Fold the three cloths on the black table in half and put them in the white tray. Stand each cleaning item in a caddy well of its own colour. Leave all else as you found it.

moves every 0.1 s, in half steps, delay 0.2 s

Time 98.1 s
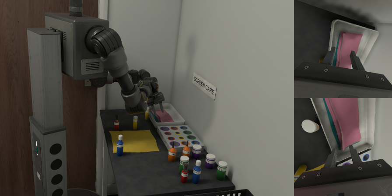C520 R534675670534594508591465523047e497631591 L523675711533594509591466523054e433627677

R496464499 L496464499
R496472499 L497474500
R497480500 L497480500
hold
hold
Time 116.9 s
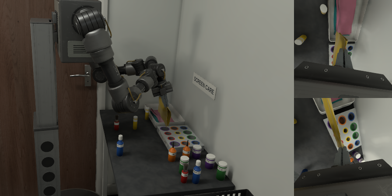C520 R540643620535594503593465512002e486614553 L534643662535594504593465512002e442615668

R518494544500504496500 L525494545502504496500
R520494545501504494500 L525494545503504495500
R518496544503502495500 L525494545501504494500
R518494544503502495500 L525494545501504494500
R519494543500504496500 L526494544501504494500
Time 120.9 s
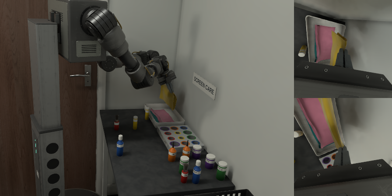C520 R553641676544589511586455523002e503598598 L543640718544589511586455522002e448601680

R532498504 L534498506
R522500504 L525500504
R515498504500502497500 L516500505
R509498502
L503498500
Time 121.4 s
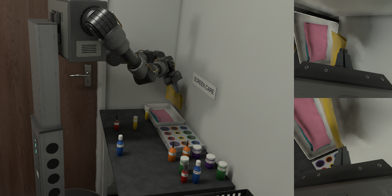C520 R562641678545589512586454522002e506593601 L552641720545589511586453521002e455592683

hold
hold
hold
hold
hold
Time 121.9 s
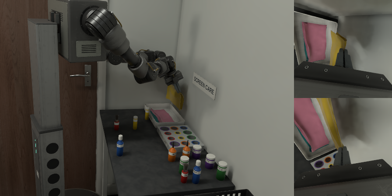C520 R564641679546588511586453521002e506592602 L553641720545588511586453521002e457591684

hold
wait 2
R500508500e497508500 L499506502e496510502
R500522500e497524500 L499522502e496524502
R499538502e500538500 L500538500e497538500
R500548500e500544500 L500548500e498544499
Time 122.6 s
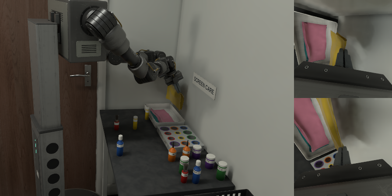C520 R564641678546588511586453521002e506593602 L553641720545588511586453521002e456592684

R500554500e498544499 L500554500e498544499
R500550500e498542499 L500548500e500542500
R500542500e500542500 L500542500e500542500
R500538500e500544500 L500540500e500544500
R500540500e501544498 L500540500e498546499
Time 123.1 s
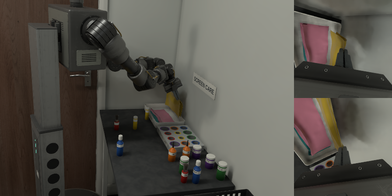C520 R564654679546588511586453521002e506604602 L553654720545588511586453521002e456603684

R500534500e501544498 L500534500e498546499
R500520500e501532498 L500520500e498534499
Re501514498 Le498512499
hold
L498500499
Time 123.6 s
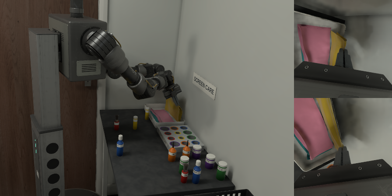C520 R564663679546588511586453521002e506615602 L553663720545588511586453521002e456614684

hold
hold
R500510500 L500510500
R498518499502498501500 L497518500
R491520498 L493520500
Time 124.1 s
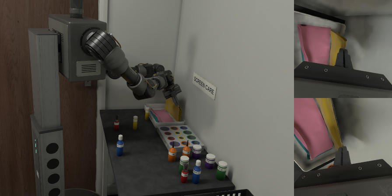C520 R563663679546588511586453521002e506615602 L553663720545588511586453521002e456614684

R487520497 L487520497
R481518495 L481518495
R479516494 L478516493
R478514493 L478516493
R478514493 L478516496
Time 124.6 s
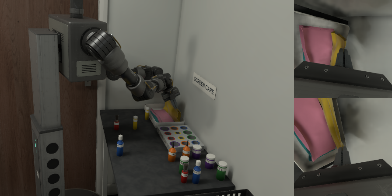C520 R561668678545588512586453522002e504617601 L551668719545588511586453521002e454616683

R479514494 L478516496
R479516494 L479516494
R478518493499500502500 L479514494
R479516494 L478516493
R479514494499500502500 L479516494499500502500
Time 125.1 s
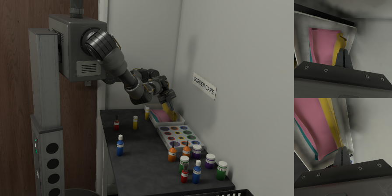C520 R555672677545588512586453522002e502621598 L545672718545588511586453521002e449622680

R478516493 L479516494
R479516494499500502500 L479516494500500503500
R479516494500500503500 L478518493
R478516496500500503500 L479516494499498502500
R478518493 L479516494499498502500
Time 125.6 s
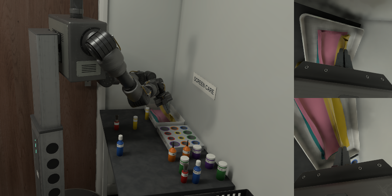C520 R549676675544589511586455522002e499623596 L539677716544589511586455521002e444627678

R479516494499500502500 L479516494500500503500
R479516494 L479516494
R478516496499500504500 L479516494499500502500
R479516494 L480516497498500503500
R481514495500500503500 L481516495499500504500
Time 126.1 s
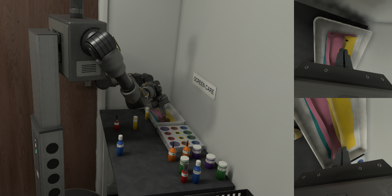C520 R544681674542590511587456522002e497626594 L533681715542590511587456522002e439630676

R484514495498500503500 L481514495499500504500
R484514495498500506500 L482514494499500504500
R484514495 L484514495499500504500
R484514495499500504500 L485514496499500504500
R487510497499500504500 L487510497499500504500
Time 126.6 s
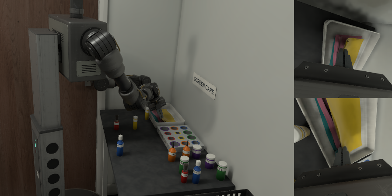C520 R539685673539592510589460522002e494628593 L528685714539591510589460522002e436632675

R491506498 L491506498
hold
hold
hold
hold
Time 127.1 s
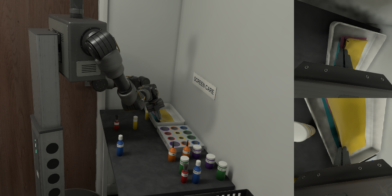C520 R536687672536593510590463523002e492629593 L525687713537593509590462523002e435633675

R500500500500500500522 L500500500500500500522
hold
hold
hold
hold
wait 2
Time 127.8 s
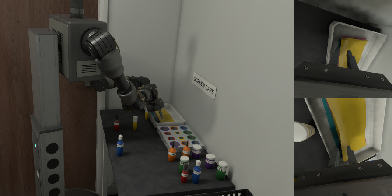C520 R536687672536593510590463523024e492629593 L526688713537593509590462523024e435633675

hold
R497492498 L497492498
R494484498 L494486498
R491480498 L491480498
R491480495 L490478497
R491478495 L490478497
R491476498 L490478497
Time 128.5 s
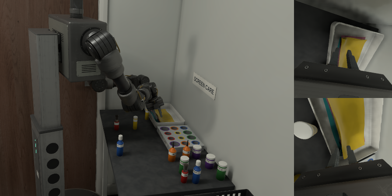C520 R534684672536593510590463523024e492629592 L524684713537593510590462523024e434634675

R493476500 L492478497
R494476498499500502531 L494476498499500502531
R494472498 L496472499
R494468501499500502500 L496468499499500502500
R496462499499500502500 L494462498500500503500
